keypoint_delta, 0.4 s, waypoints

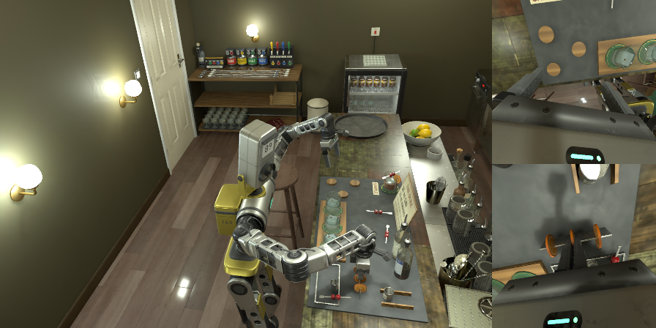R 343 1187 1018, 0 100 0, -22 0 -98, 4. L 348 1045 1631, 18 98 -12, -54 0 -84, 110. Base. Camera 1249, -4 54 84, 100 8 0

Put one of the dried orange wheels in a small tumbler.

R500500500499500496501500504 B500500500
